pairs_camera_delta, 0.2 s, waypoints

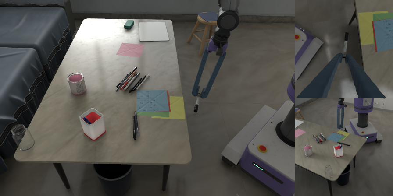R 277 -32 1214, -11 71 69, -95 -29 14, 15. Camera 1264, 1 -74 -68

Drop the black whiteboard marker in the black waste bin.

position x=-5 y=+51 z=+15 rotation rx=-0.6 ry=-0.7 rz=+7.2 grip=-5
